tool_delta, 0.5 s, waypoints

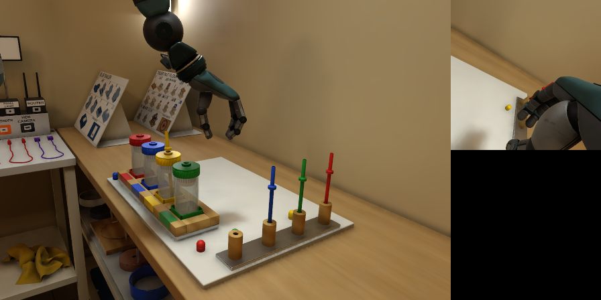R -9 189 739, 1 100 0, 98 -1 20, 30, tips 15 25 124, 22 69 126, 4 69 125. Base. Camera 418, 1 30 96, 100 -2 0

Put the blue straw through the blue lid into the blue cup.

R377586519501500524501t500500500i500500500m500500501 B500500500
